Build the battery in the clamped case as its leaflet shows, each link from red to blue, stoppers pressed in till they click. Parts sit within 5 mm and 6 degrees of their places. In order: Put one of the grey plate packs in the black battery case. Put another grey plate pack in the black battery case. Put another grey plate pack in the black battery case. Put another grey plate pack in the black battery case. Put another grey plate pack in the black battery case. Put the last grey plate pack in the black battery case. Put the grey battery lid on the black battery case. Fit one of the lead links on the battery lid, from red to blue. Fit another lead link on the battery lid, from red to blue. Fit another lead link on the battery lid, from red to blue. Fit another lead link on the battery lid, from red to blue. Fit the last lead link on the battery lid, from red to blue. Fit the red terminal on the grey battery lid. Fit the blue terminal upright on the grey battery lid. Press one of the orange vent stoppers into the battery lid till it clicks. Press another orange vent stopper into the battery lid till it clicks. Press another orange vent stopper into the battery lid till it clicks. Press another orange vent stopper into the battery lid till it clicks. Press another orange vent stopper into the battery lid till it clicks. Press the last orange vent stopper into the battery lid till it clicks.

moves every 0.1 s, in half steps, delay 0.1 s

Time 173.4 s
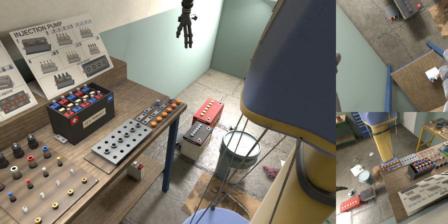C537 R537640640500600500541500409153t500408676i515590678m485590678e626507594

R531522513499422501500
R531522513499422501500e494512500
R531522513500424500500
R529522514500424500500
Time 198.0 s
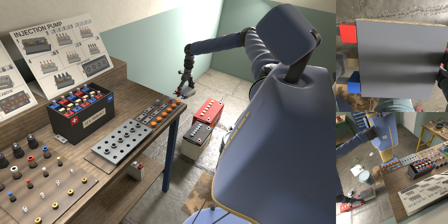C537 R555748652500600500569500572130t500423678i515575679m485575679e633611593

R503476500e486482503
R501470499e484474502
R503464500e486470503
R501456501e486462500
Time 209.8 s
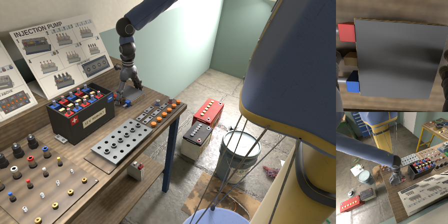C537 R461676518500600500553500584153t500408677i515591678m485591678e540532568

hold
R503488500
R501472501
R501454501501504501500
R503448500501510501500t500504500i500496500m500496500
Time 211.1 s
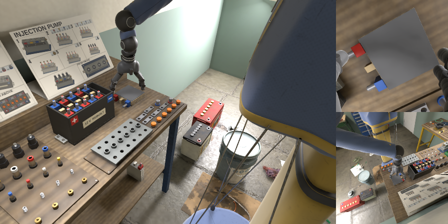C537 R459664516493598518593500537139t500420679i515581680m485581680e537530567

R494502489524566501500e373464395
R493502490525566499500e367448381
R496502493524562495500e377460374
R496502496522560494500e394476376
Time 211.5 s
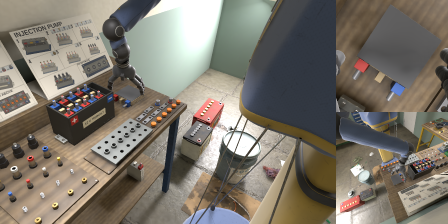C537 R458664513503594535600500490148t500414677i515585678m485585678e517523551

R497506497518556493500e414496387
R499512501515548493500e433514402
R506522508511532494500e450518422
R512532514506516497500e469526448
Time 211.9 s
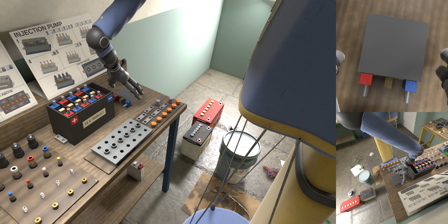C537 R457666513523588541588500452149t500414677i515585678m485585678e502519532

R515536519
R516538521
R513532518500500500500
R509524511
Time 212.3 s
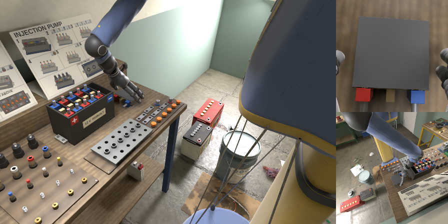C537 R460673516527587542584500446149t500414677i515585678m485585678e500523529

R506514506
hold
hold
Rt500504500i500495500m500495500
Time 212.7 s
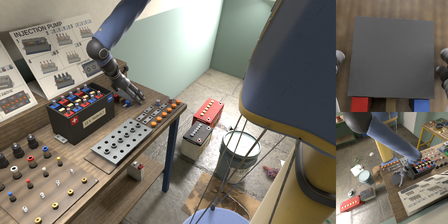C537 R460676518527587542584500445149t500414677i515585678m485585678e500525529

Rt500512500i500487500m500488500
Ri500488500m500487500
Rt500508500i500488500m500487501
Rt500505500i500488500m500486501
Rt500504500i500488500m500486501
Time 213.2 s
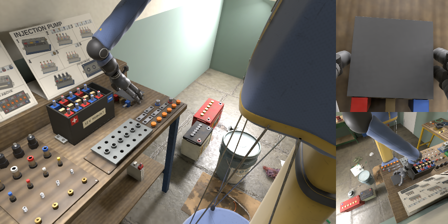C537 R461676518528587541584499445125t500426677i515571678m485575677e500525529

Rt500506499i500501500m500486500
Rt500501500i500498501m500498501
Rt500509502i500488501m500491502
Rt500523502i500475501m500480502
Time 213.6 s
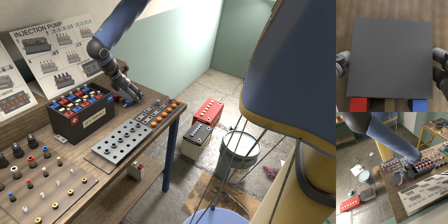C537 R461676518528587541584499445118t500429677i515569678m485569677e501525529

Rt500533500i500467500m500470501
Ri500468499m500471500
Rt500535498i500466498m500469499
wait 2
R501500501
R501498501
R500492503
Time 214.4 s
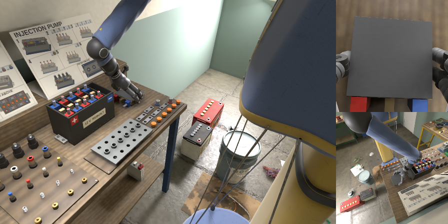C537 R461676517528587541584499446114t500431677i515567678m485567678e501525529

R500484503
R501472501
R503460500
R503452500
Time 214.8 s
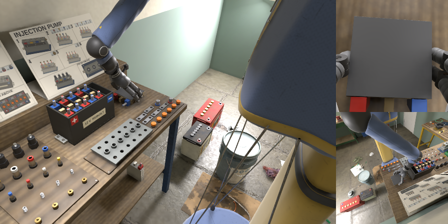C537 R460673518527587542584500446114t500430677i515566678m485566678e501524530

R501442499
R500442500500500500500
R500450500496500502500
R503460503493500504500e504478510
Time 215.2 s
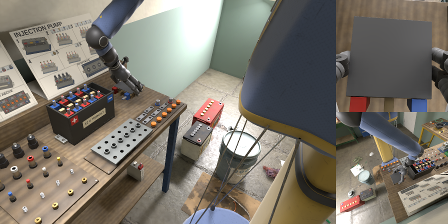C537 R460663518527587541584500446114t500430677i515566678m485566678e502516533

R503466503487500507500e513472521
R506476503483500512500e528478538
R504480504479500513500
R506486506475500515500
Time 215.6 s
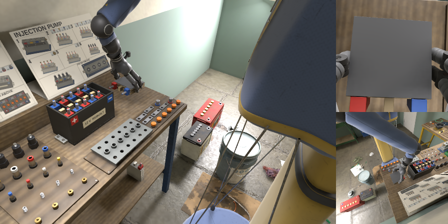C537 R461658518521592533584501446114t500430677i515566678m485566678e508509541

R506488506473502516500
R506490506473502516500
R504490504475500518500
R503490506474500519500
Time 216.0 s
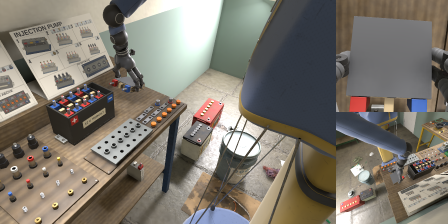C537 R461657518511598516584500446114t500430677i515566678m485566678e522508556

R504492507471500519500e589546569
R506492508471500519500
R509494508471500519500
R504494504471502519500
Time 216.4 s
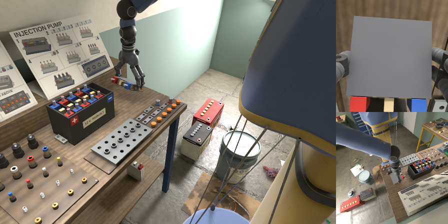C537 R461656519498600497584500446114t500430677i515566678m485566678e541514571

R504494504471502519500
R504494504471500519500
R506496506471500519500
R507496507471500519500
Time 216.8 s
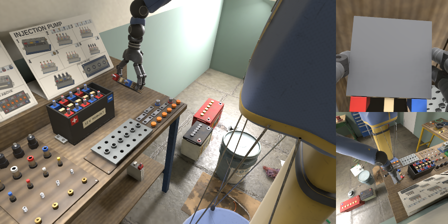C537 R461656519486596477584499446114t500430677i515566678m485566678e559519581

R507496507469502520500
R504496507471502522500e551534516
R506498506472500520500
R504496504472500520500
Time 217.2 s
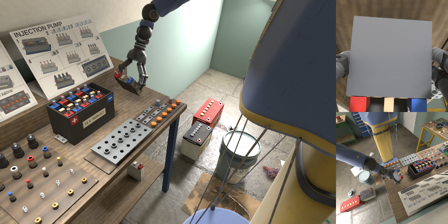C537 R461657519474587459584500446114t500430677i515566678m485566678e574525586

R506498506471500519500
R506500506471500519500
R506500506472502520500
R504500504472502520500
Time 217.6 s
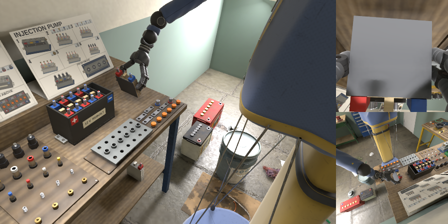C537 R462657519464574443584500446114t500430677i515566678m485566678e585532588

R506502506474500519500
R504502504475500518500
R504506504478500515500
R503510503483502512500
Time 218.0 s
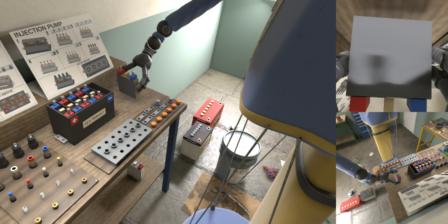C537 R462658520456558431584500446114t500430677i515566678m485566678e592540588

R504514501489502509500
R506520503492500506500
R504520501496500504500e471524489
R504520501
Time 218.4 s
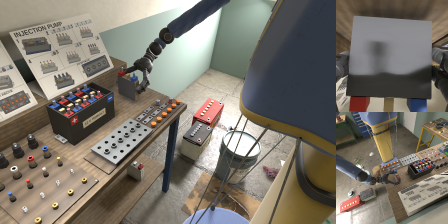C537 R462662520454550427584500446114t500430677i515566678m485566678e594546587

R503514500
R504512501
R503506503
hold
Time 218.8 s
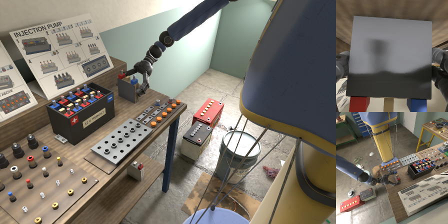C537 R462665520453550427584500446114t500430677i515566678m485566678e592548586

hold
Rt500537498m500472499
hold
R503496503
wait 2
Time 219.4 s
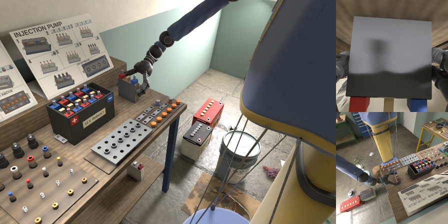C537 R462665520453550427584500446114t500430677i515566678m485566678e592548586

hold
R504496501
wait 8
R503500500t500521501i500482501m500485501
Rt500502500i500498500m500499500
Rt500499500i500501500m500501500
Rt500498500i500503500m500502500
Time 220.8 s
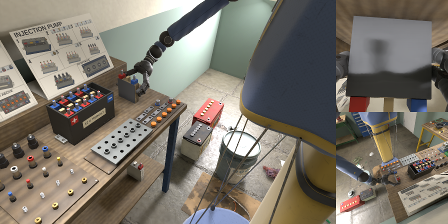C537 R462665520453550427584500446115t500429677i515566678m485566678e592548586

Rt500497500i500503500m500503500
Rt500495500i500507500m500507500
Rt500489500i500514500m500515500
Rm500512500
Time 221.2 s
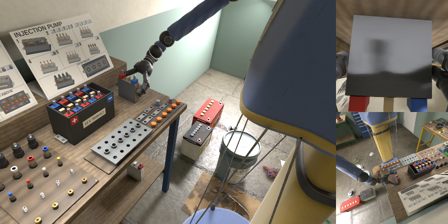C537 R462665520453550427584500446124t500425677i515571678m485570678e592548586

Ri500507500
Rt500499500
hold
hold
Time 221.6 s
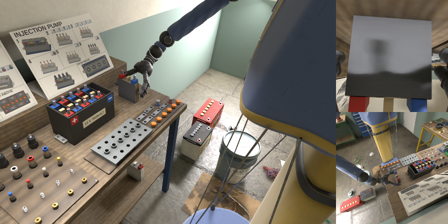C537 R462665520453550427584500446145t500415677i515583678m485582678e592548586

hold
hold
R501488501506500497500
R500474500514500491500
R499452499521500487500
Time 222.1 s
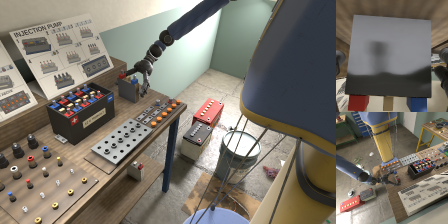C537 R462664520453552429584500445145t500416677i515583678m485582678e592547587

R500438497526500481500t500505500i500496500m500495500
R499432499532498478500t500513500i500488500m500488500
R499434499535498475500i500488500m500488500
R499442499538498475500t500508500i500489500m500488500e428422494
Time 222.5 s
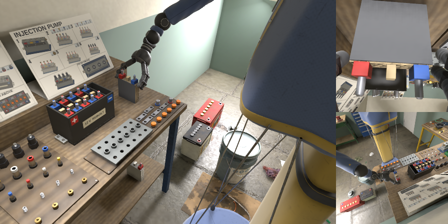C537 R462652520461571441584500445127t500425677i515574678m485574678e591534589

R499446499539498474500t500504500i500496500m500495500
R499452499540496472500t500504500i500495500m500495500
R499456499540494472500t500505500i500496500m500497500
R499462499539492474500t500503501i500493501m500492501
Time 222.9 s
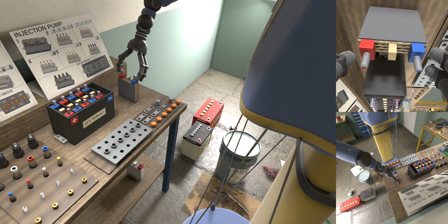C537 R462642520475589462584501446112t500432677i515567678m485566678e579519588

R499466499538490475500t500499500i500498500m500499500
R499468499539488477500t500504500i500496500m500495500e367440442
R499472499538486478500t500517500i500487500m500488500e368444435
R500478497531488482500t500502500i500499500m500499500e387458439
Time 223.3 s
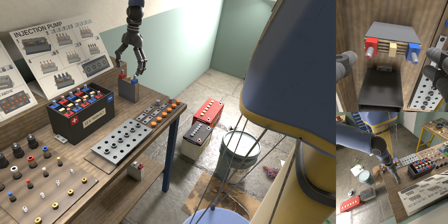C537 R462636520492599486588501452103t500435677i515561678m485560678e560506582

R501486499524492487500t500496499i500505500m500506500e413472450
Re437484462
hold
R504500501501500499500
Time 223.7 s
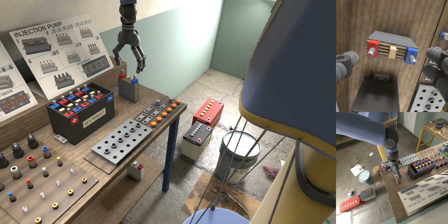C537 R461633520499600499590500456105t500435677i515563679m485563678e547499574

hold
hold
R501500501
R503506500
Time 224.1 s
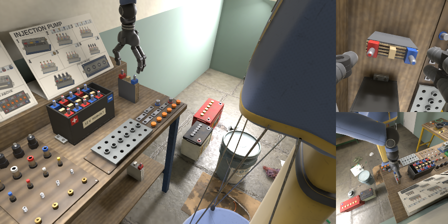C537 R461633520500600500590500457106t500435677i515564679m485564678e546498574

R501514499
R501528496
R503538497500502500500
R503540500
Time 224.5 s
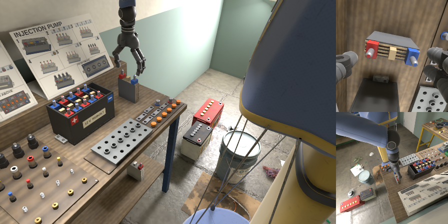C537 R461637520500600500590500457107t500435677i515564679m485564678e544500573

R503530500
R503520500
hold
hold
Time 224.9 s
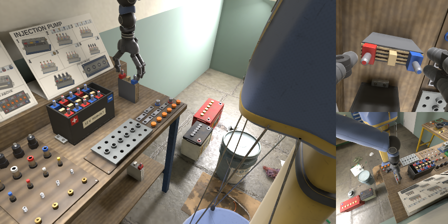C537 R461643519500600500590500456107t500435677i515564679m485564678e543504573

hold
Rt500512500i500493500m500492500
Rt500515500i500489500m500489500
Ri500489500m500489500
Rt500494500i500489500m500501500
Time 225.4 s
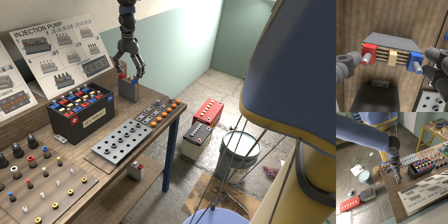C537 R461643520500600500590500456092t500443677i515558678m485558678e543504573

Ri500489500m500501500
Ri500488500
Ri500488500
Rt500508500i500497499m500495500
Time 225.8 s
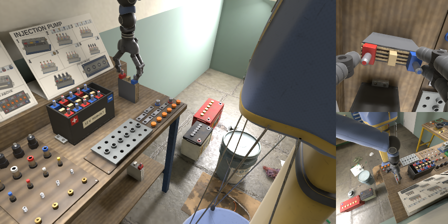C537 R461643519500600500590500456091t500438677i515545679m485558678e543504573

Rt500523498i500489497m500484499
Rt500536495i500481495m500474498
Rt500535494i500479495m500471497
Rt500537492i500483495m500466495
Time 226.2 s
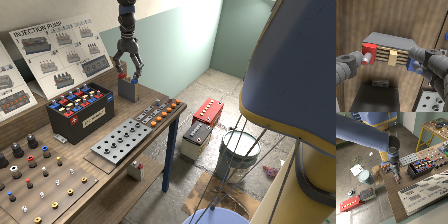C537 R461643520500600500590500456076t500446676i515531676m485557678e543504573

Ri500489497m500461494
Ri500494499m500458494
Rt500532493
hold
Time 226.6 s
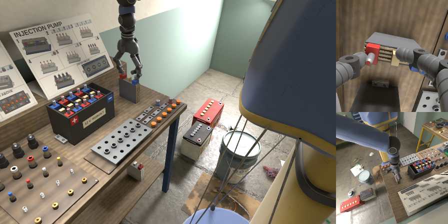C537 R461643520500600500590499456064t500451676i515513671m485561678e543505573

hold
Rt500516498m500478499
Rt500500499m500500501
Rt500499500i500502500m500501500
Rt500498500i500504500m500502500
Rt500497500i500505500m500503500
Rt500493500i500515503m500507500
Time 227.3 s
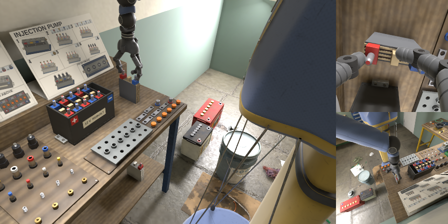C537 R461643519500600500590500456069t500448676i515515672m485563678e543504573

Rt500484500i500534506m500515500
Ri500542505
Rt500493500i500534503m500506500
Ri500519500m500499500
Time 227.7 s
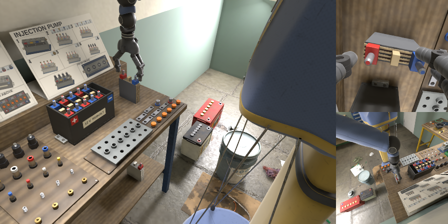C537 R461643520500600500590500456109t500433676i515551678m485577678e543504573

Ri500509500m500495500
Rm500494500
Rm500493500
Rm500493500
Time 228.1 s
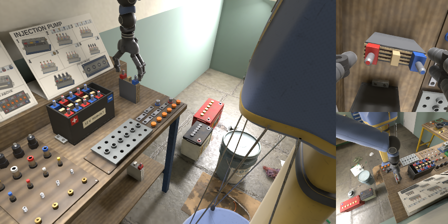C537 R461643520500600500590500456113t500434676i515565678m485572678e543504573

Rm500494500
hold
hold
R507498501
R510498498
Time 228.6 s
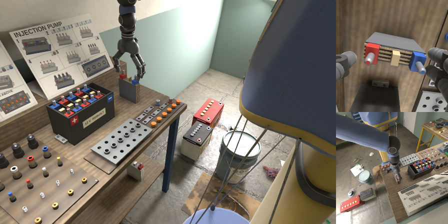C537 R461643520500600500590500456110t500433676i515565678m485566678e543504573

R510500498
R508504500
R507504501
hold
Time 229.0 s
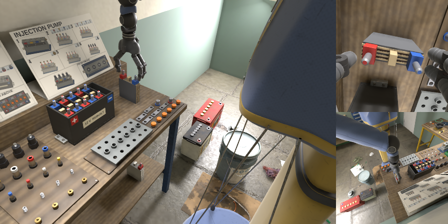C537 R462643519500600500590500456110t500433676i515565678m485566678e544504573

hold
hold
Rt500507500i500492500m500492500
Rt500511500i500488500m500488500
Ri500488500m500488500
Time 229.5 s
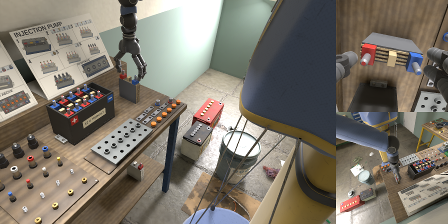C537 R463643519500600500590500456102t500437676i515561678m485561678e544505573

Rt500507500i500488500m500488500
Rt500493500i500488500m500501500
Ri500488500m500501500
Ri500488500
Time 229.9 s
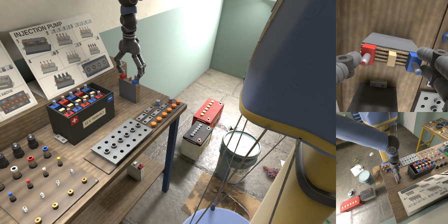C537 R463643519500600500590500456090t500439676i515546678m485557678e544505573

Rt500509500i500497499m500495500
Rt500524499i500491498m500484499
Rt500535496i500483496m500474498
Rt500534494i500481495m500471496
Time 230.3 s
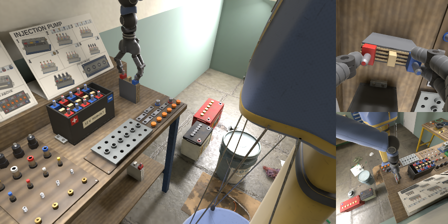C537 R463643519500600500590500456082t500443677i515538677m485556678e544505573

Rt500537493i500482495m500465495
Ri500489497m500462494
R506498500501500501500m500459494
Ri500497500m500458494
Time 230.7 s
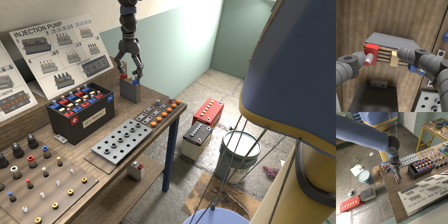C537 R462643519500600500590500456066t500449676i515515672m485559678e544505573

hold
R504500501
hold
R504498501
R504492501
R504482501
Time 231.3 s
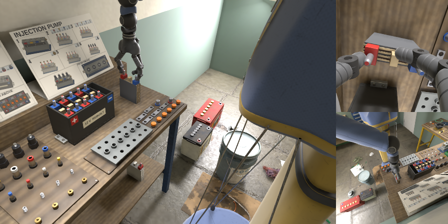C537 R462643519500600500590500456065t500449676i515513672m485559678e544505573

R503462500
R501438499
R500416497e490456490
R501396499e491446489
